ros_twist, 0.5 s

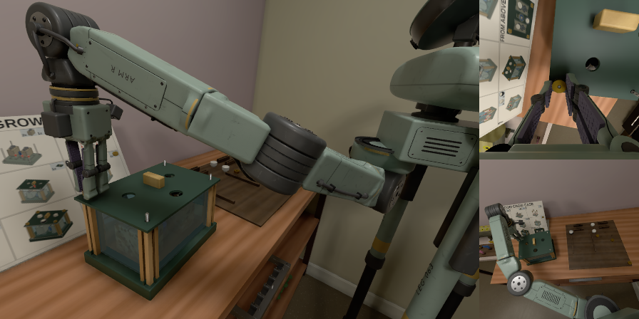R 766 314 183, 0 0 -100, -100 -2 0, 23. Base. Camera 401 585 395, 27 -90 -34, -94 -32 11

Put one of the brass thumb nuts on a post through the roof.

twist: {linear: {x: -0.001, y: 0.000, z: 0.000}, angular: {x: -0.01, y: -0.02, z: -2.07}}
gripper: {position: 0.017}
cmd_vel: {linear: {x: 0.000, y: 0.000}, angular: {z: 0.000}}
